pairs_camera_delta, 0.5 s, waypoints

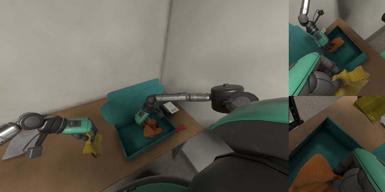R -5 205 667, 15 68 72, -85 46 -26, 1, tips 15 31 125, 21 47 125, 2 48 126, -12 47 121, -28 49 109. L -256 201 454, -1 75 66, -90 28 -33, 0, tips 14 -42 124, 24 -54 126, 2 -53 126, -13 -47 122, -27 -49 110. Base. Head -26 41. Camera 689, 0 -75 -66

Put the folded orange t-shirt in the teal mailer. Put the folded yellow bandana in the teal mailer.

R: position x=-21 y=+28 z=+7 rotation rx=+1.4 ry=+1.4 rz=-1.7 grip=-1 thumb thumb_x=+3 thumb_y=+34 thumb_z=-14 index index_x=-2 index_y=-16 index_z=-8 middle middle_x=+3 middle_y=-10 middle_z=-6 ring ring_x=+0 ring_y=-1 ring_z=+0 | L: position x=+0 y=+0 z=+0 thumb thumb_x=+5 thumb_y=-29 thumb_z=-15 index index_x=-4 index_y=+17 index_z=-8 middle middle_x=+2 middle_y=+10 middle_z=-5 ring ring_x=+0 ring_y=+0 ring_z=+0 little little_x=+0 little_y=-1 little_z=+0 | base forward=+0 left=+0 turn_left=+0.0
